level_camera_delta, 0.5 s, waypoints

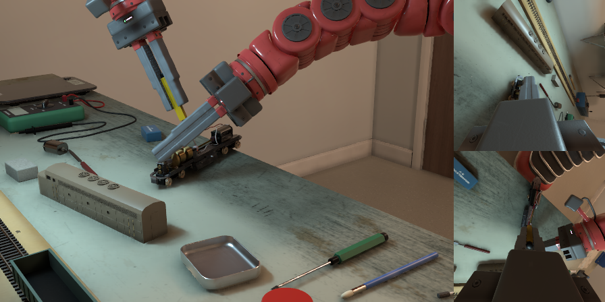R -81 193 805, 39 90 -20, 82 -44 -37, 10. L -91 240 711, -77 57 -28, -61 -78 11, 0. Camera 1140, -1 32 95, 100 3 0

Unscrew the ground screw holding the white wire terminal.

R500500500500500500491 L500501500500500500500
